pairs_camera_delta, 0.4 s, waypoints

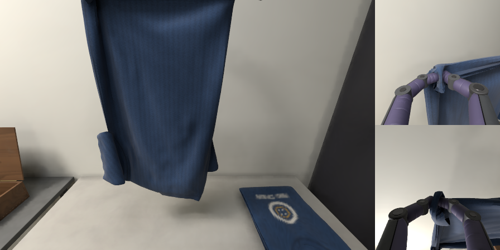R 128 -307 335, -35 -26 90, 1 96 28, 0, tips 0 -11 144, 0 6 143. L -225 -307 337, 37 -26 89, 93 11 -36, 0, tips 0 13 144, 0 -3 142. Base. Head 0 21. Camera 614, 0 -93 -36

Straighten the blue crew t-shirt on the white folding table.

R: position x=+2 y=+0 z=+1 rotation rx=+0.0 ry=+0.2 rz=-0.1 thumb thumb_x=+0 thumb_y=+25 thumb_z=-16 index index_x=+0 index_y=-33 index_z=-23 | L: position x=-1 y=+1 z=+0 rotation rx=-0.1 ry=+0.0 rz=-0.3 thumb thumb_x=+0 thumb_y=-27 thumb_z=-15 index index_x=+0 index_y=+30 index_z=-22 | base forward=+0 left=+0 turn_left=+0.0
